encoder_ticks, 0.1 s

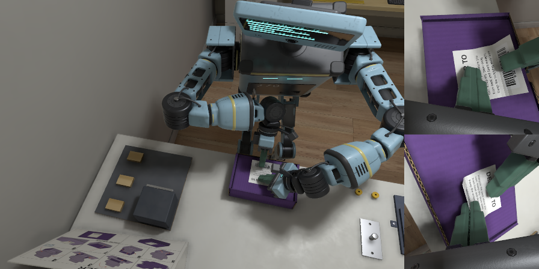R joints 129 25 -94 129 -114 97 21, 452 -74 917, 52 -7 -85, 84 -12 53, 0. L joints 127 14 -104 77 -39 60 -73, 507 -71 905, -33 -61 -72, -88 48 0, 0. Torso joints 346. Base. Camera 924 -173 1812, -54 -12 -83, -11 99 -7
3517,2329,979,3512,746,3148,2291,0,3497,2212,868,2920,1610,2733,1214,0,346,0,0,2048

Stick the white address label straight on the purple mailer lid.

3516,2335,980,3515,744,3144,2290,0,3493,2207,863,2917,1606,2733,1213,0,346,0,0,2048
